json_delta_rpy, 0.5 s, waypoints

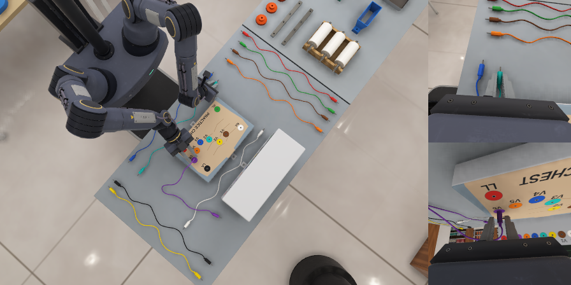R 560 -123 931, 73 -13 -67, 18 98 0, 22. L 425 196 886, 1 66 -75, 100 -1 1, 11. Base. Camera 717 -156 2131, -10 12 -99, 78 62 -1

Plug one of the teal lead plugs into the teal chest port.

{"right": {"position": {"x": -51.3, "y": -20.8, "z": 68.3}, "rotation": {"roll": 3.2, "pitch": 19.5, "yaw": 20.0}}, "left": {"position": {"x": -20.7, "y": -111.1, "z": 89.4}, "rotation": {"roll": -29.8, "pitch": 0.3, "yaw": 3.3}, "grip": 0.00}, "base": {"forward": -0.1, "left": 0.0, "turn_left": 0.0}}
